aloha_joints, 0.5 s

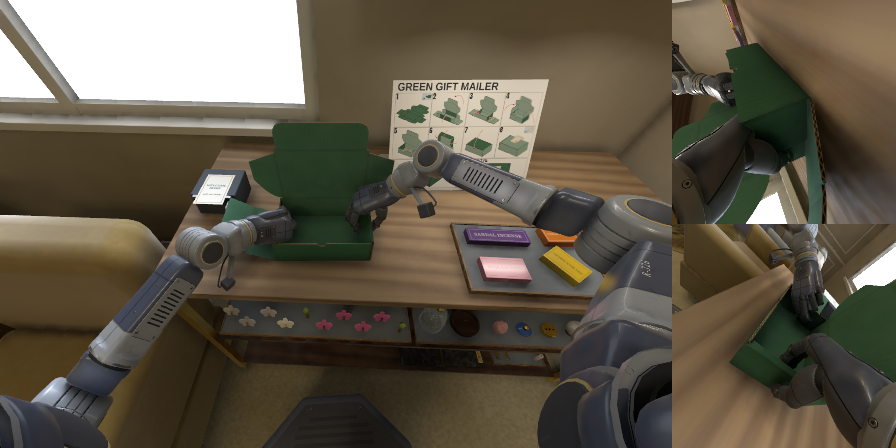R joints 38 81 -95 72 118 -59 -67, 530 -97 37, 5 5 -100, 3 100 6, 19, tips 16 28 125, 23 61 125, 6 61 124, -10 43 53, -22 42 51. L joints 61 40 -85 100 55 -39 -92, 564 116 38, 88 1 -48, 5 99 10, 0, tips 16 -41 124, 25 -54 125, 9 -52 124, -10 -43 56, -22 -42 51. Torso joints 480. Base. Head -3 50. Camera 105 -2 558, 64 -4 -76, -5 -100 0
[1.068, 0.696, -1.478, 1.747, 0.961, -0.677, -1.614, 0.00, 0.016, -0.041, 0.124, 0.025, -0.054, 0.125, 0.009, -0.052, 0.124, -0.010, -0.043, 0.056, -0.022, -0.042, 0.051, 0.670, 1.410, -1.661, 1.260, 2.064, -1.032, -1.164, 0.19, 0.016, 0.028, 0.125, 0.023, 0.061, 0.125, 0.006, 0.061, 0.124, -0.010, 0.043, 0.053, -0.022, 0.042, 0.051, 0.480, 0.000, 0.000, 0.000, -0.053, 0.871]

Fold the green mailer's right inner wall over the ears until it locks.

[1.073, 0.694, -1.479, 1.751, 0.962, -0.677, -1.616, 0.00, 0.014, -0.076, 0.104, 0.022, -0.042, 0.120, 0.004, -0.038, 0.116, -0.010, -0.043, 0.056, -0.021, -0.042, 0.051, 0.671, 1.406, -1.647, 1.262, 2.052, -1.048, -1.155, 0.02, 0.016, 0.036, 0.123, 0.023, 0.059, 0.125, 0.006, 0.061, 0.124, -0.010, 0.042, 0.059, -0.021, 0.041, 0.053, 0.479, 0.000, 0.000, 0.000, -0.052, 0.871]
